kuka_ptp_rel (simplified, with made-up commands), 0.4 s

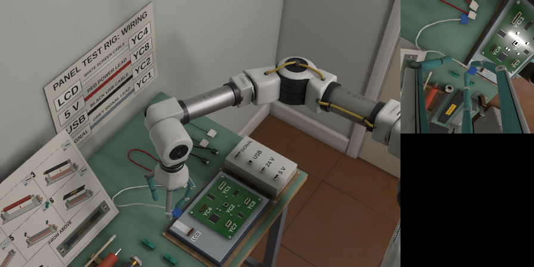R joints 85 18 -84 73 -99 91 64, 591 23 98, 4 0 -100, -99 14 -4, 45, tips 0 -51 199, 16 7 201, -17 8 201. Torso joints 383. Base. Camera 142 731 1437, 29 -56 -78, -89 -46 0

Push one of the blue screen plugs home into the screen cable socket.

PTP_REL {A1 -2.17, A2 1.31, A3 -0.72, A4 4.87, A5 -0.64, A6 -1.14, A7 4.05}
GRIP(30.4)
